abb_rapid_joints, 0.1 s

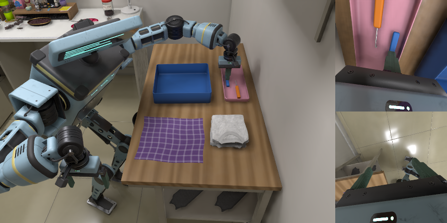R joints 118 82 -61 124 101 -108 -67, 391 -399 120, 1 0 -100, -94 -35 -1, 110. L joints 139 51 -114 60 -76 83 -63, 621 487 29, 0 0 -100, -94 -35 0, 0. Torso joints 267. Base. Camera 871 -722 874, -34 66 -67, 91 42 -5
T_ROB_R: MoveAbsJ [117.6,82.2,-60.9,124.3,101.2,-107.7,-67.1], vmax, fine, tool0;
T_ROB_R: g_MoveTo 110.0;
T_ROB_L: MoveAbsJ [139.4,51.0,-113.9,60.2,-75.8,83.3,-62.8], vmax, fine, tool0;
T_ROB_L: g_MoveTo 0.0;
Set_torso [266.6];
Set_base [0.0,0.0,0.0];

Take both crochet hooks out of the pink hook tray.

T_ROB_R: MoveAbsJ [117.7,82.1,-60.8,124.2,101.2,-107.8,-67.1], vmax, fine, tool0;
T_ROB_L: MoveAbsJ [139.0,50.7,-113.8,59.9,-75.6,83.0,-62.9], vmax, fine, tool0;
Set_base [0.0,0.1,0.0];
